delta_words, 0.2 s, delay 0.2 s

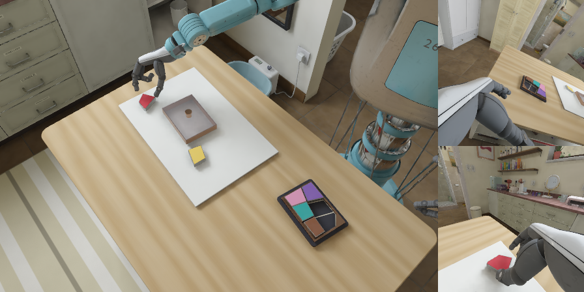R -216 789 745, -22 80 -56, -93 0 36, 32, tips 15 14 124, 15 78 125, 7 43 74. L 473 728 398, -65 49 58, 45 -36 82, 96, tips 15 12 123, 21 -106 124, 4 -106 125. Base. Camera 1667, 0 82 57, 100 0 0

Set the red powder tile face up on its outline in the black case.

R left 4 down 16 near 12 open 1t500500500i500500500m500500500 L right 0 B500500500
